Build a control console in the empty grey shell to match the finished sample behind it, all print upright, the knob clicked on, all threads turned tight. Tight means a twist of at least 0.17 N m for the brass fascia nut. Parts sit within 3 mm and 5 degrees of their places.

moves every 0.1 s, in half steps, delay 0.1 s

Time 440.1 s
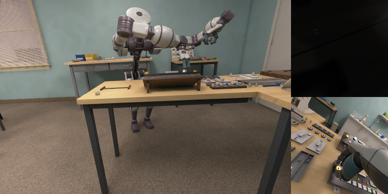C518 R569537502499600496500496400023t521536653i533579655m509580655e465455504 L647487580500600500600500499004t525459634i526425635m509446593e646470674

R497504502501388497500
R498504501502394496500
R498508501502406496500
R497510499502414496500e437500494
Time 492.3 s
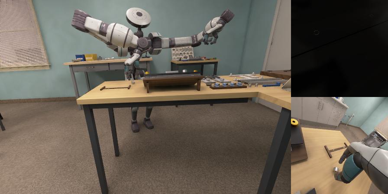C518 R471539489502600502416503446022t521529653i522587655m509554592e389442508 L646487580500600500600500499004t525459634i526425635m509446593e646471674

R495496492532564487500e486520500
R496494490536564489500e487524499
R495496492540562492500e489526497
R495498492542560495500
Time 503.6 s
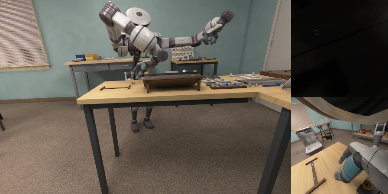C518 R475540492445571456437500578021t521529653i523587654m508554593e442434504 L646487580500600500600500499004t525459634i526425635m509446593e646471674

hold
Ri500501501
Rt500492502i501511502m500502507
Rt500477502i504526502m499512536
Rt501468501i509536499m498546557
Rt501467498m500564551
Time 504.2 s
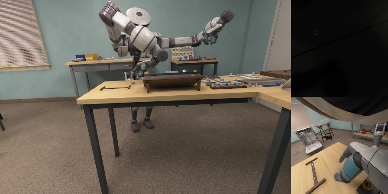C518 R475540492445571456437500578035t521521655i524599657m508555604e442434504 L646487580500600500600500499004t525459634i526425635m509446593e646471674

Rt500477496i507515497m502562525
Rt500488497i503508498m502536505
Ri502505499m502516500
hold
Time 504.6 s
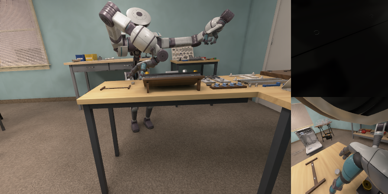C518 R475540492445571456437500578118t522488652i533627654m508624655e442434504 L646487580500600500600500499004t525459634i526425635m509446593e646471674

Rm500502500
hold
R500498500503498498500t500508501i500497501m500497499
R499498498510494496500t500512501i500493501m500494499
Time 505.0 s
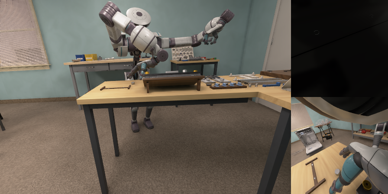C518 R475540492445571456437500578119t522486652i534630654m509630655e442434504 L646487580500600500600500499004t525459634i526425635m509446593e646471674

R496498498520490490500t500514501i500490501m500491500
R494496494533482484500t499512500i500490500m500490500
R490494492543474475500t499511500i500491499m500489500
R489496490553470464500t500511500i500490500m500489500e404506497
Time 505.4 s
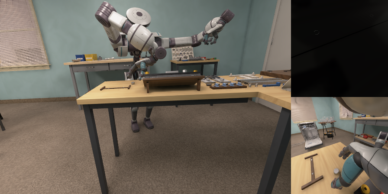C518 R475539492457583465428492569095t522503653i534618655m509619654e435435503 L647487580500600500600500499004t525459634i526425635m509446593e646471674

R488496489554470461500t500511500i500490500m500489500
R489496490548474463500t500511500i500489500m500489500
R493500493535480469500t500511500i500489500m500489500
R496500493522486479500t500509500i500489500m500489500
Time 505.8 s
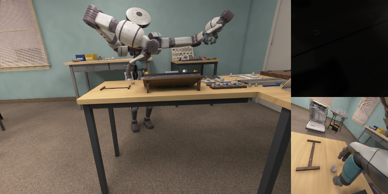C518 R474539491488599494414492550068t521516653i533605655m509605654e414437503 L646487580500600500600500499004t525459634i526425635m509446593e646471674

R498500497513492487500t500508500i500489500m500489500
R499500498t500508500i500489500m500489500
Rt500508500i500489500m500489500
Rt500501500i500499500m500499500
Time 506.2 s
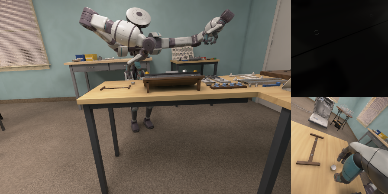C518 R474540491496600502411496545044t521526653i533591655m509591654e406440503 L646487580500600500600500499004t525459634i526425635m509446593e646471674

Rt500497500i500499500m500499500
Rt500499500i500498500m500498500
Ri500499500m500499500
Rt501508499i500496499m500497499
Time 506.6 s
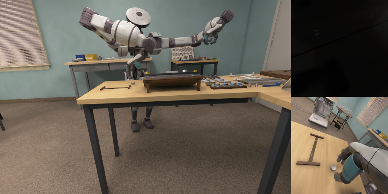C518 R474540491496600502411496545041t521526653i533587655m509588654e406440503 L646487580500600500600500499004t525459634i526425635m509446593e646471674

Rt500502500i500498500m500498500
R499502498t500502500m500499500
R494508494t500506499i500496500m500496500
R490520492t500499500i501500500m501500500
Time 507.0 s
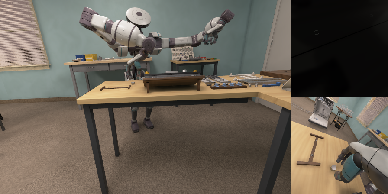C518 R474540490496600502411496545035t522530653i533585655m509586654e406440503 L646487580500600500600500499004t525459634i526425635m509446593e646471674

R488532489t500505499i500497499m500497499e502512496
R489536490t500497501i500502500m500501500
R494526494t500498501
R499514498
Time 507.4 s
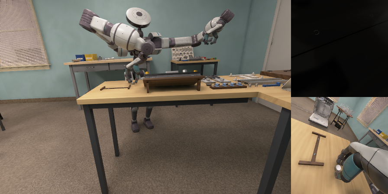C518 R471546489496600502411495545031t522533653i534584654m509584654e406443503 L646487580500600500600500499004t525459634i526425635m509446593e646471674

hold
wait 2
R500502500t500502500
Rt500506500i500496500m500496500
hold
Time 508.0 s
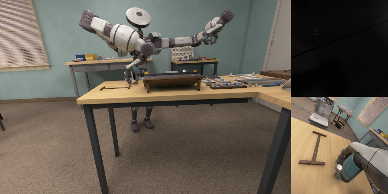C518 R471547488496600502411496545034t522531653i534585654m509585654e406444502 L646487580500600500600500499004t525459634i526425635m509446593e646471674

Ri500496500m500496500
Rt500505499i500496500m500496500
Rt500505499i500496500m500496500
Rt500505500i500496500m500496500
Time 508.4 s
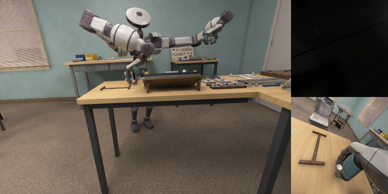C518 R471547488496600502411496545024t522536653i534580654m509580654e406444502 L646487580500600500600500499004t525459634i526425635m509446593e646471674

Rt499498500i500496500m500499500
Rt500499500i499500500
Rt500509497i499496498m500496498
Rt502521493i499492497m499491496
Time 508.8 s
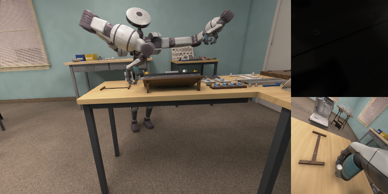C518 R471547488496600502411496545020t522537653i534577655m509578654e406444502 L646487580500600500600500499004t525459634i526425635m509446593e646471674

Rt503529490i498487496m499487495
R500498500i498488496
R500486500t502525491i498487496
R503472501
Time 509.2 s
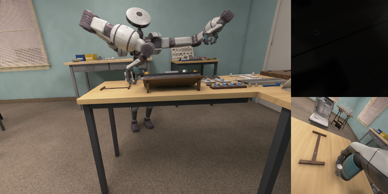C518 R471547488496600502411496545015t522541652i533577654m508577654e406444502 L646487580500600500600500499004t525459634i526425635m509446593e646471674

R518456503500496500500
R540444503500488500500
R575452507501478502500e568468500
R608470510501468502500e598480495
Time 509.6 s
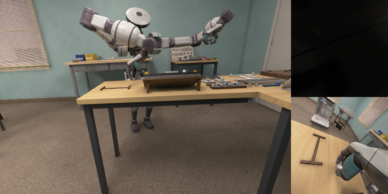C518 R475538489496600502409496541015t522542652i534576654m508577654e408440503 L646487580500600500600500499004t525459634i526425635m509446593e646471674

R628484512500462500500e616490496
R630490511500458500500e619494501
R630488511500454500500e616494508
R629488513499454498500e613494514
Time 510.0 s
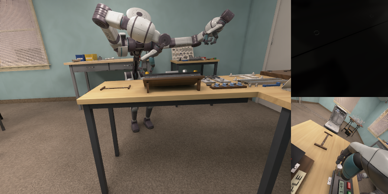C518 R498534490495600501402495519015t522542652i534576654m508577654e432437503 L647487580500600500600500499004t525459634i526425635m509446593e646471673

R629490513499454498500
R631490512499456498500
R630492511499460498500
R625496511498464497500e600504532
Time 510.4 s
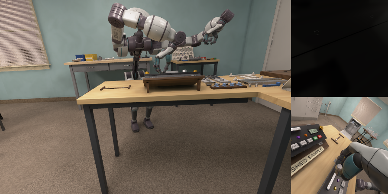C518 R529531493495600500402495481015t522542652i534576654m508577654e457437506 L646487580500600500600500499004t525459634i526425635m509446593e646471673

R600510508496474498500
R567528505496484498500e552532512
R532532501e522538498
R507522496
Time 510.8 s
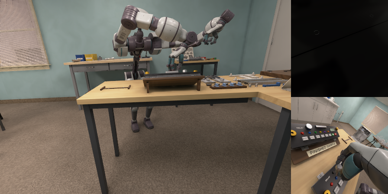C518 R551533495495600499408495462015t522542652i534576654m508577654e475441512 L647487581500600500600500499004t525459634i526425635m509446593e646471674

R498510497
hold
hold
hold
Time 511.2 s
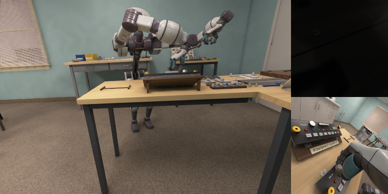C518 R552536495496600498408495461015t522542652i534576654m508577654e476444511 L646487580500600500600500499004t525459634i526425635m509446593e646471674

hold
hold
R501500502
R502504503
R502506503
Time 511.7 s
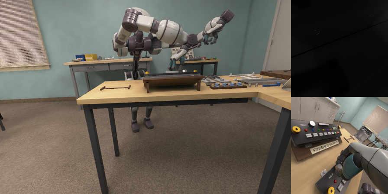C518 R552536495496600498408495461015t522542652i534576654m508577654e476444511 L646487580500600500600500499004t525459634i526425635m509446593e646471674

R501510502e499520494
R500510500502500499500m500487494e497524492 Le501506497
R500514500
R502510499
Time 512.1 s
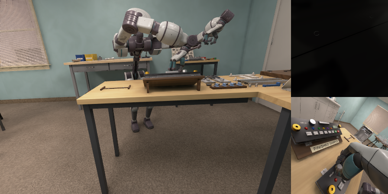C518 R553538495496600498408496461015t522542652i534576654m508577654e476447510 L646487580500600500600500500004t525459634i526425635m509446593e646472673

R500512500
R500508500
hold
R500500500
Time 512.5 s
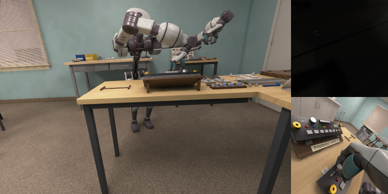C518 R553540495496600499408496461015t522542652i534576654m508577654e476448510 L646487580500600500600500499004t525459634i526425635m509446593e646472673

hold
hold
hold
hold
hold
